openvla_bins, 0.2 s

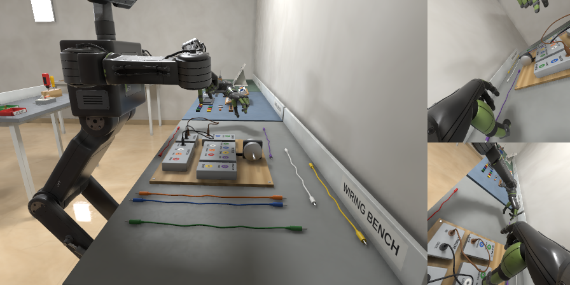R -31 -184 1103, 13 95 29, 32 -32 89, 72, tips 15 -12 123, 15 106 124, 6 44 75, -10 40 66, -21 39 59. L 150 -154 1406, 24 96 -11, -42 21 88, 41, tips 18 -12 121, 17 -87 125, 5 -50 102, -10 -41 66, -21 -39 60. Base. Camera 407, 0 -94 -33

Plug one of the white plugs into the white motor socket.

128 128 128 128 128 128 190 128 128 128 128 128 128 128 128 128 128 128 128 128 128 128 128 128 128 128 128 128 255 129 135 127 130 124 127 127 108 132 128 128 128 128 128 128 128 128 128
